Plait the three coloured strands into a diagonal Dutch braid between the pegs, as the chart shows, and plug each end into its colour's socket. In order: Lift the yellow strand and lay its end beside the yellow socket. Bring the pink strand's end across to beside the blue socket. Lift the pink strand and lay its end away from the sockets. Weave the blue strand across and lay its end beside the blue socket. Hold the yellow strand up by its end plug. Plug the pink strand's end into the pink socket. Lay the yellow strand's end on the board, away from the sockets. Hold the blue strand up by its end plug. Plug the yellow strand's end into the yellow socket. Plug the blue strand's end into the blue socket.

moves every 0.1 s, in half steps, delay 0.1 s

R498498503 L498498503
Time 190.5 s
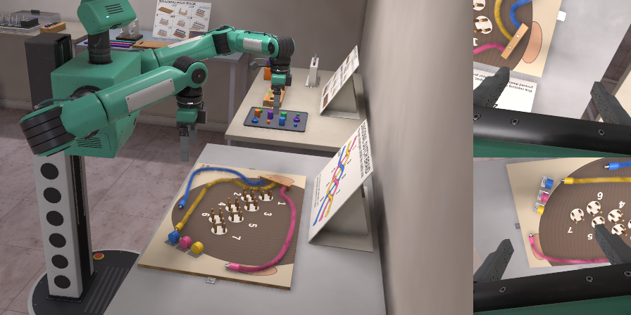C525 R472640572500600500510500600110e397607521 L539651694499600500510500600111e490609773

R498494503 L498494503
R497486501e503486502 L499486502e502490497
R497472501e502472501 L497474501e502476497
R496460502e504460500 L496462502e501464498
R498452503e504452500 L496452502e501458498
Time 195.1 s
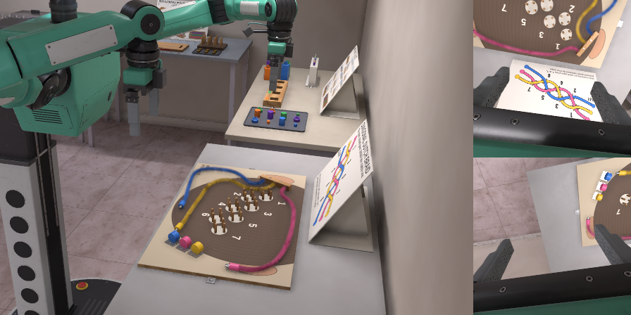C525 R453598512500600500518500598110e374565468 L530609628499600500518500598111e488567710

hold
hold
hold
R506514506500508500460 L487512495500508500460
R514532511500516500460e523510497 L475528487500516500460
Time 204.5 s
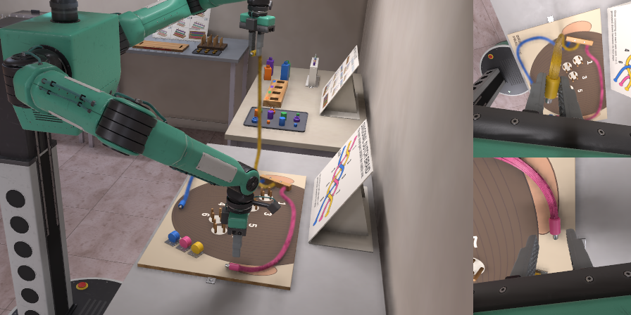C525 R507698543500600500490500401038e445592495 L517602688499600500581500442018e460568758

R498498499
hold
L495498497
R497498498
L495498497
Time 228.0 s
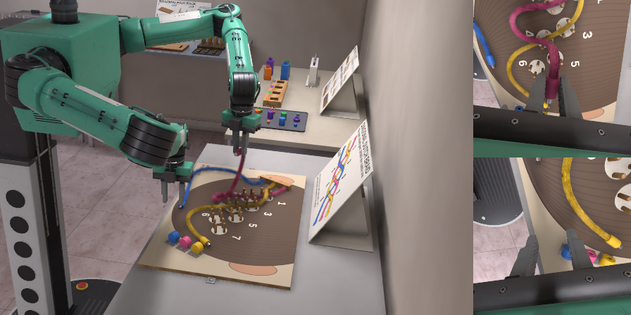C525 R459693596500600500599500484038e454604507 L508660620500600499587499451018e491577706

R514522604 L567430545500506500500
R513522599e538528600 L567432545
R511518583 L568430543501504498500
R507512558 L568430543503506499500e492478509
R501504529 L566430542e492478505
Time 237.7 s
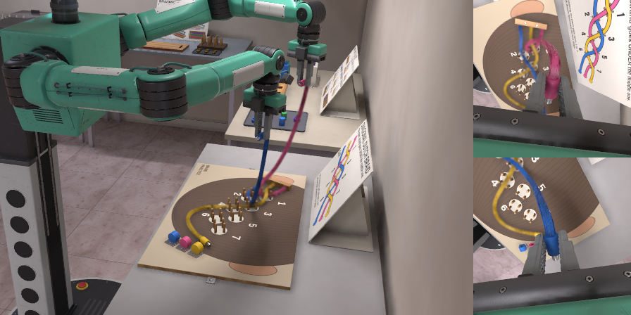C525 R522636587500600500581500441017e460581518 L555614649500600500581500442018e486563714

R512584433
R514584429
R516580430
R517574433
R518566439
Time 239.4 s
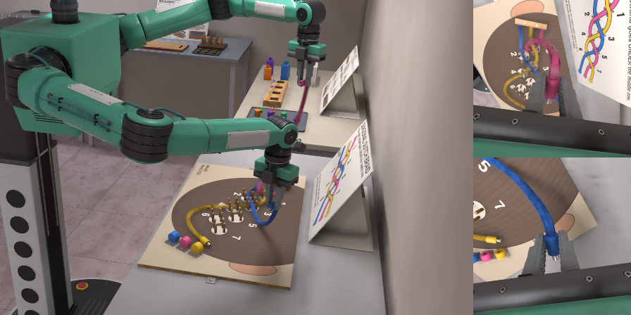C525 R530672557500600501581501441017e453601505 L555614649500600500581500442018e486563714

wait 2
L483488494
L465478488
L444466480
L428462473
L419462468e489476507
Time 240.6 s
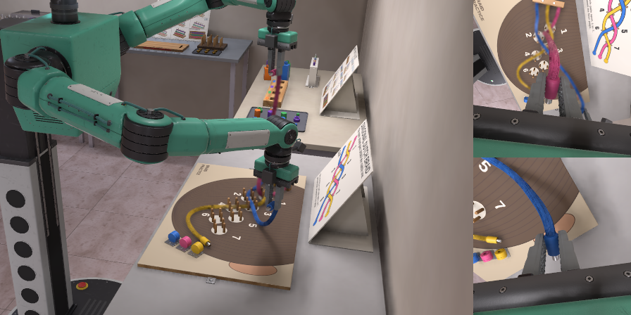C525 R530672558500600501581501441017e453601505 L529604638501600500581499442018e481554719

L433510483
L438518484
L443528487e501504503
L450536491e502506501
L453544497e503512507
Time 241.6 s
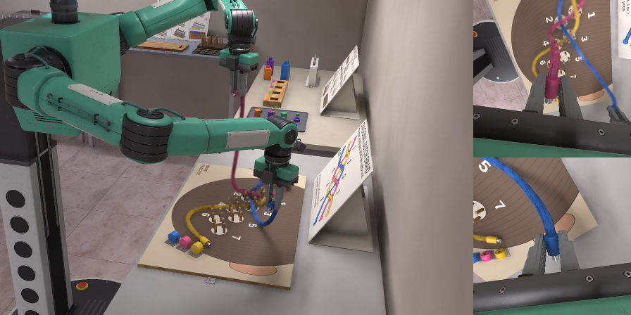C525 R530672558500600501581501441017e453601505 L502622635500600500581500442018e480558726

L471572541
L470572543
L469572540
L468576537e495536527
L463574534e495532525
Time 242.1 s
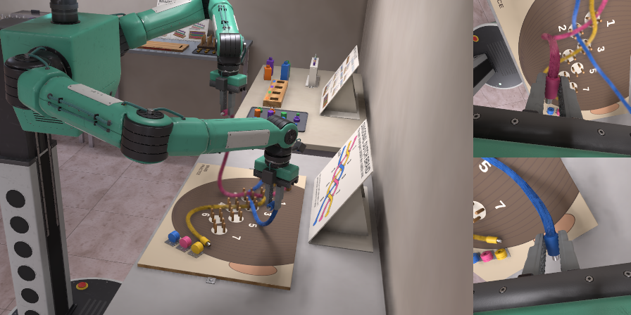C525 R530672558500600501581501441017e453601505 L495641645500600500581500442018e478568735

L460570527
L455568517
L451566508
L448564497
L447562487e521530473
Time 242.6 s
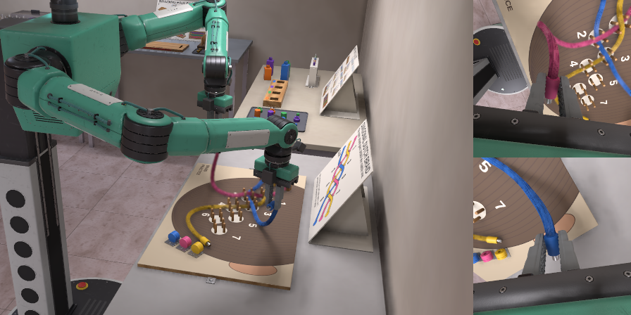C525 R530672558500600501581501441017e453601505 L484661651500600500581500442018e478577740

L446562477e527530458
L445560467
L450560458
L453560451500496500500
L459560448500492500500
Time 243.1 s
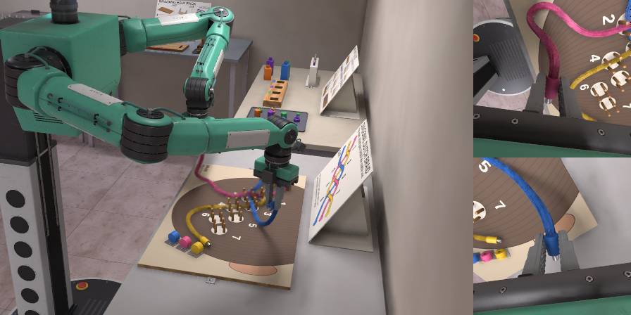C525 R530672558500600501581500441017e453601505 L471677645500600500581500442018e485586729

L466562444500492500500
L473564444498490499500
L476564446498486499500e515558432
L481564449500486500500e510556436
L487564452500486500500e504558442
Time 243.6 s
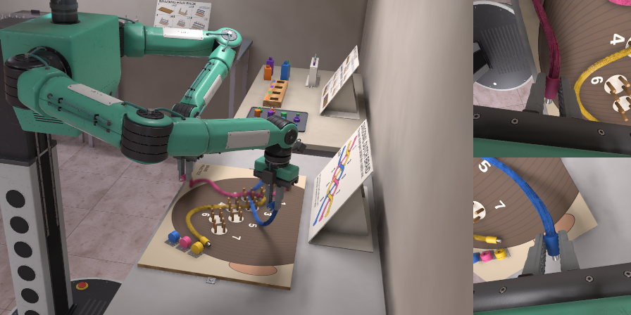C525 R530672558500600501581501441017e453601505 L463694630500600500586500449018e492601709

L494564459498484499500e500554453
L498560468498482499500
L500546481498484499500
L498534492498490499500
L498518499500494500500
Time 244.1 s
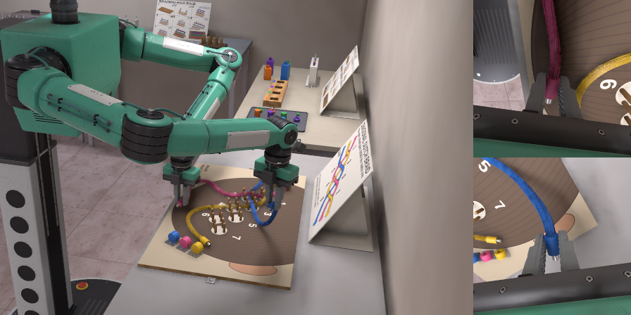C525 R530672557500600501581501441017e453601505 L461710620500600500593500462018e492614698

hold
hold
L497498501
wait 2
L499498502
L500498504
hold
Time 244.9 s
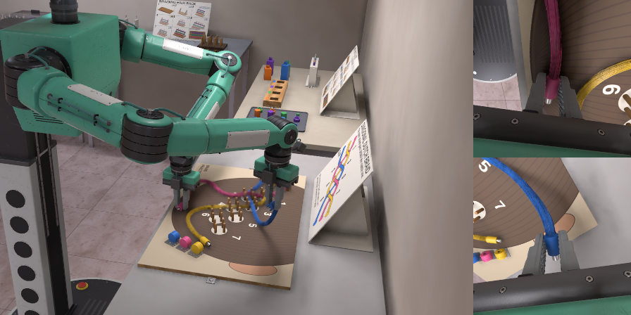C525 R530672557500600501581501441017e453601505 L461713620500600500593500465018e491616697

hold
hold
L497500501500500500515
hold
hold
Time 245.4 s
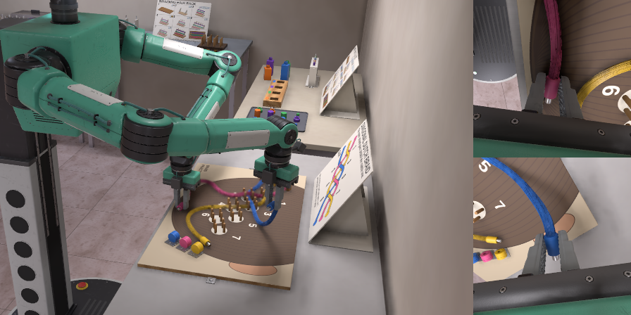C525 R530672557500600501581501441017e453601505 L461713620500600500593500465030e491616698

hold
L499488502
L499468502
L499450497498498499506
L501442491498494499500
L508450479500488500500
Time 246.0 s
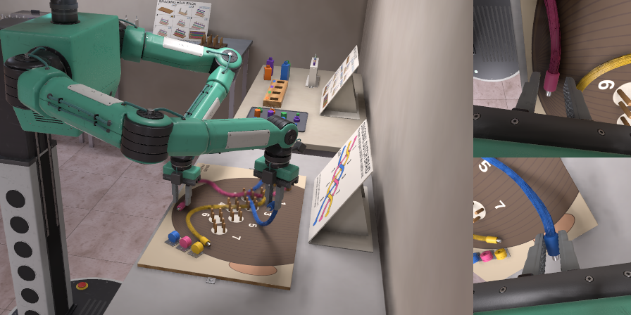C525 R530672558500600501581501441017e453601505 L462707620500600500594500465036e492613699

L515470463500478500500
L519490449500470500500e503502460
L522498443500466500500
L524496440500464500500
L524496440500462500500
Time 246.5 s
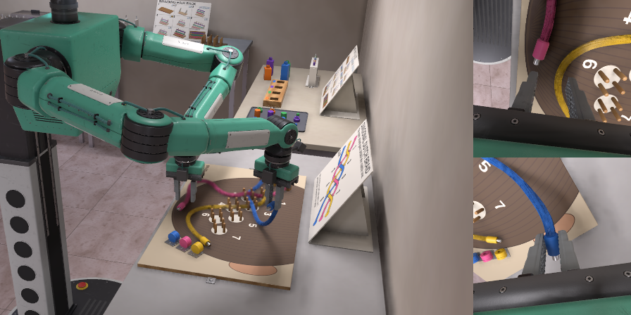C525 R530672557500600501581501441017e453601505 L466701610500600500599500485039e493611692

L523496442500462500500
L523498442498464499500
L524496440498464499500
L524496440498464499500e494510452
L523496442498464499500e494508452
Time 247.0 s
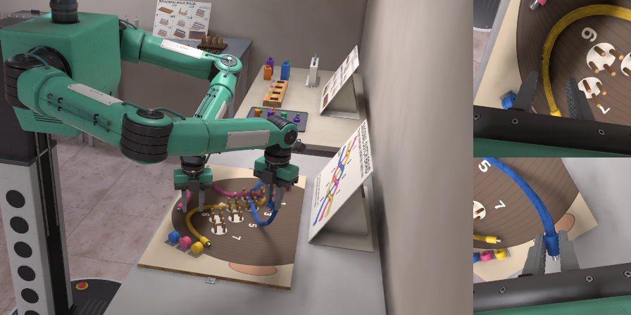C525 R530672557500600501581501441017e453601505 L473700594500600500598500519039e492615680

Re504496505 L523498442498464499500e491512453
L525496443500464500500e489512452
L525496443500464500500e488510451
L521496450498468499500e487510455
L515496463498476499500e490506466
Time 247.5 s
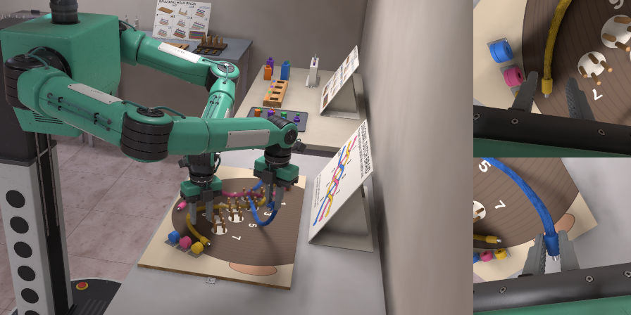C525 R530672557500600501581501441017e453600505 L480700578500600500586500550039e490617666

L508498479498486499500
L502498492
hold
hold
hold
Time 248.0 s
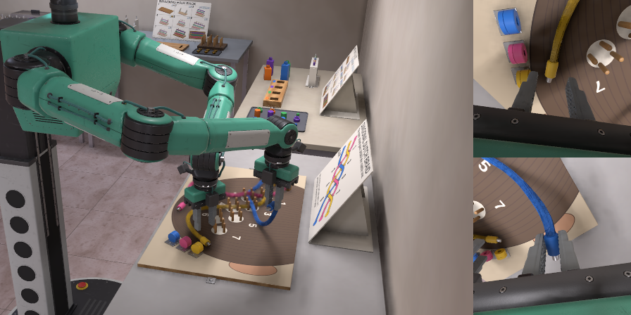C525 R530672557500600501581501441017e453600505 L482699572500600500580500560039e488618662

L498516503
L498534503
L498548503
L499550502500502500500
L499544502
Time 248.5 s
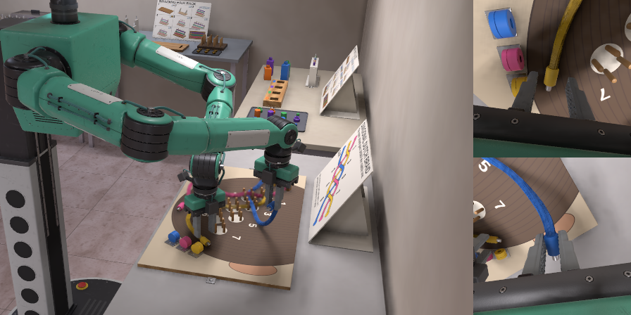C525 R530672557500600501581501441017e453600505 L482707572500600500580500560039e487622661

L499532502
L498516503
L498504503
hold
L499498502500500500496
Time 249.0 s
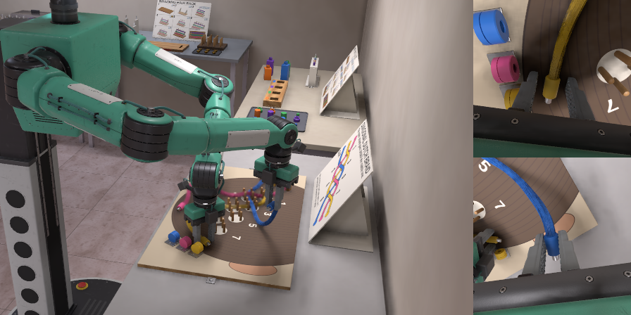C525 R530672557500600501581501441017e453600505 L482713572500600500580500559039e485626660

hold
hold
L498498503500500500466
hold
hold
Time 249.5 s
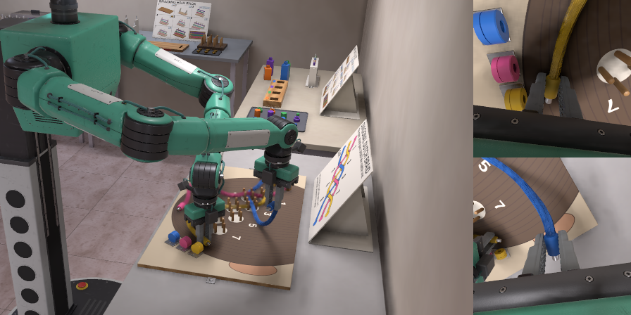C525 R530672557500600501581501441017e453600505 L482713572500600500580500559018e485626660

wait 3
L503480507500504500500
L508460514500508500500e513472513
L520446528500518500500
L531440542500528500500
L540436554500534500500
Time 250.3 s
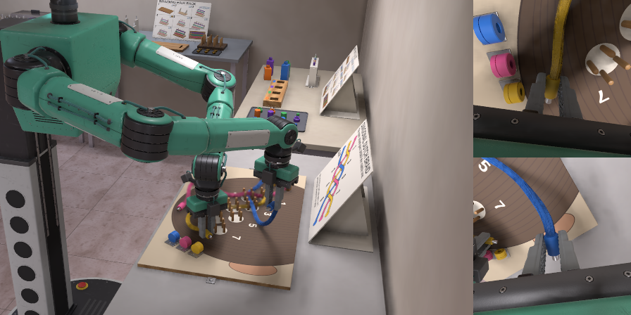C525 R530672557500600501581501441017e453600505 L485707575500600500584500554018e488621663

L543434561500534500500
L539432563500536500500
L534430560500536500500e515452560
L534428560500536500500e513446557
L536428561502536501500
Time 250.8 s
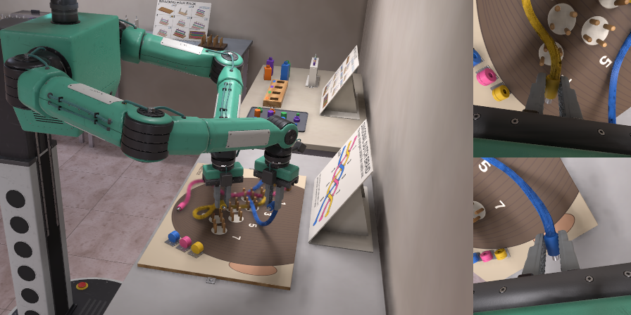C525 R530672557500600501581501441017e453600505 L495690590500600499597500525018e493609680

L536430564502536501500
L541428567500536500500
L546430567500534500500
L551430566500534500500
L555432563503534499500
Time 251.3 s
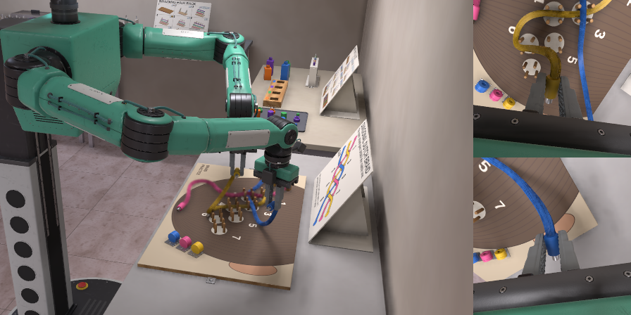C525 R530672557500600501581501441017e453600505 L506671606500600499600500492018e494597697

L559434561501534498500e493464543
L564434557500534500500e493464535
L565436555500532500500
L569438553501532498500
L572436550501532498500
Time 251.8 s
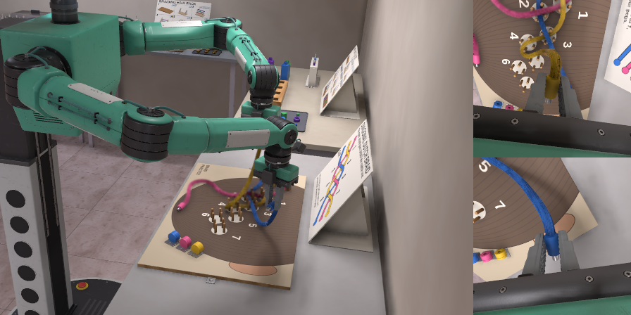C525 R530672558500600501581501441017e453600505 L522655622499600500593500462018e492588710

L569440548502532501500
L567442547500532500500
L556454538501526498500
L537468527501518498500
L518482513501510498500
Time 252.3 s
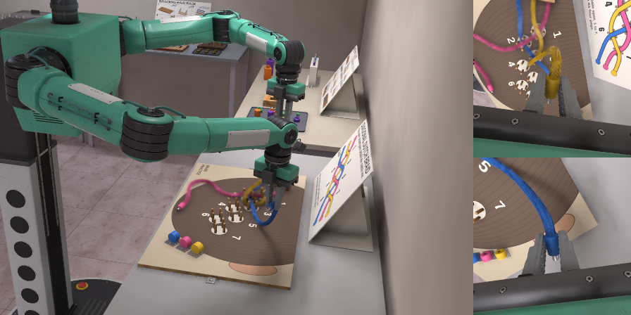C525 R530672558500600501581500441017e453600505 L541640634499600500579500438018e490583714

L505492503
hold
hold
hold
hold
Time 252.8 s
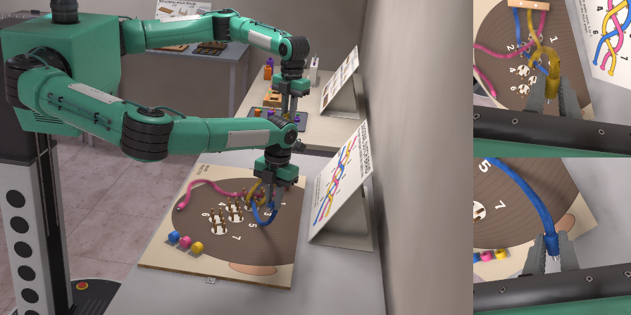C525 R530672558500600501581501441017e453600505 L543638636500600500576500435018e490582713

hold
hold
hold
hold
hold
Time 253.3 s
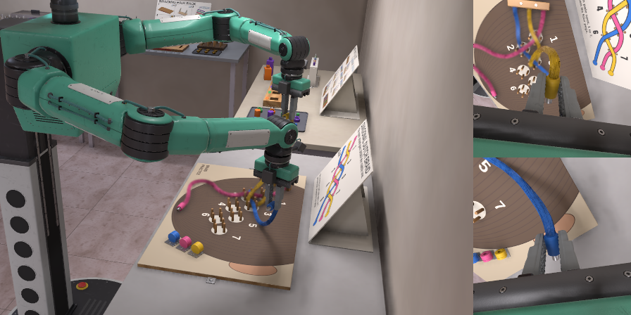C525 R530672558500600501581501441017e453600505 L543638636500600500576500435018e490582713

hold
hold
hold
hold
hold
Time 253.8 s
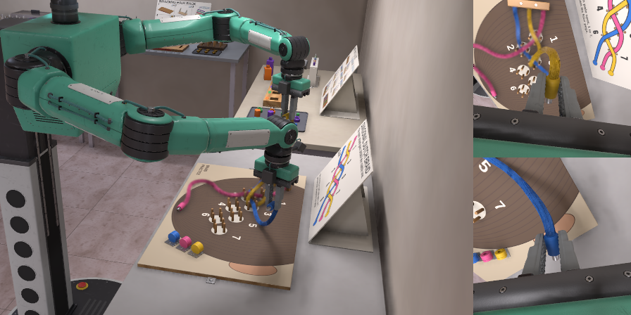C525 R530672558500600501581501441017e453600505 L543638636500600500576500435018e490582713

hold
hold
hold
R496482507498500499500
R492464514
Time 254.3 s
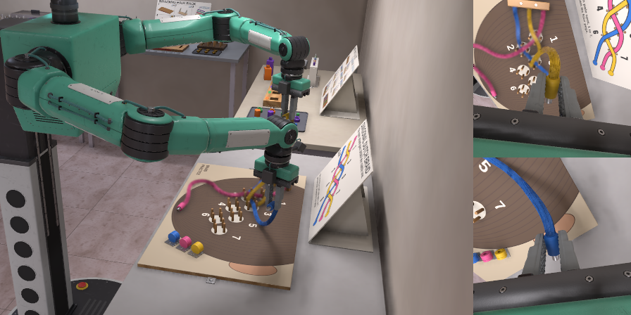C525 R530672558500600501581501441017e453600505 L543638636500600500576500435018e490582713

R484444527
R474432540
R468426549
R464428553
R461436558
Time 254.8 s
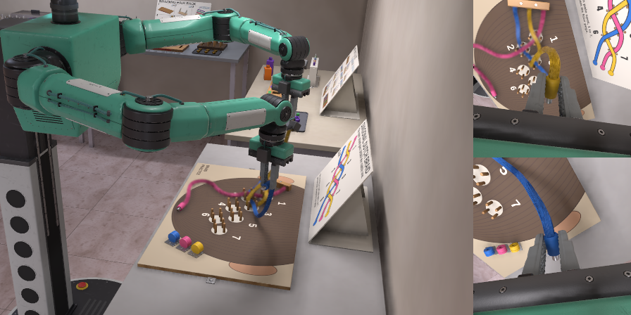C525 R525658566501600500581499441017e454593505 L543638636500600500576500435018e490582713

R458442561 L497498501
R453448563
R450454563
R449466562
R445476560
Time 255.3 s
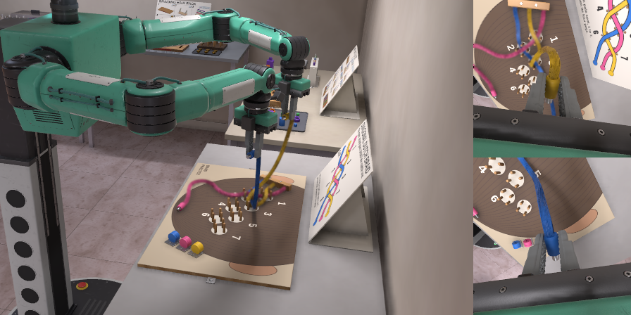C525 R514643581501600500581499441017e455586508 L543638636500600500576500435018e490582713

R444488555
R443498548
R442510538e507502511
R440522529e505504508
R437534523
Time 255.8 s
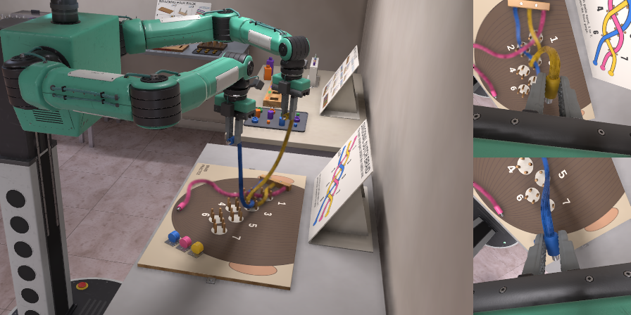C525 R500641595500600500581499441017e457584512 L543638636500600500576500435018e490582713

R434542516
R434546505
R435550496
R434554486
R435558480
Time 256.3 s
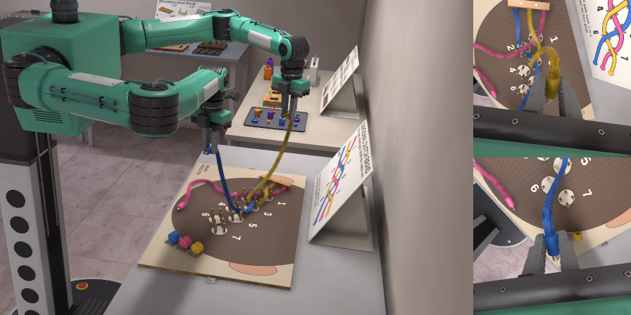C525 R484653598501600500581499441017e456589509 L543638636500600500576500435018e490582713

R438560475
R438566475
R443568478500496500500
R448572483499490502500
R454576487500488500500e487540490
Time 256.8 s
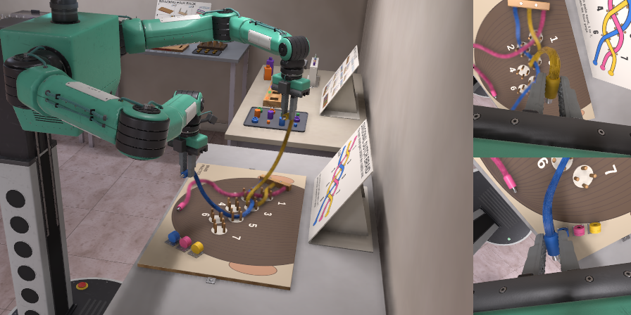C525 R468670592501600500582499442017e451599502 L543638636500600500576500435018e490582713

R458580489500486500500e489538491
R461582488500484500500
R466584487500482500500
R473582486500480500500
R479578485502478501500
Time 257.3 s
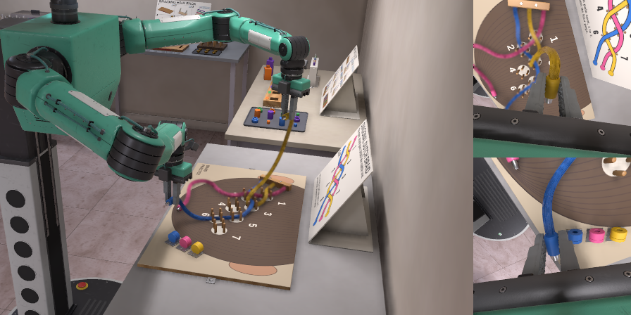C525 R458692589500600499589500454017e448610500 L543638636500600500576500435018e490582713

R481572484502478501500
R485564482500480500500e489526498
R493550489500480500500e498514503
R499534495501482498500
R499516497
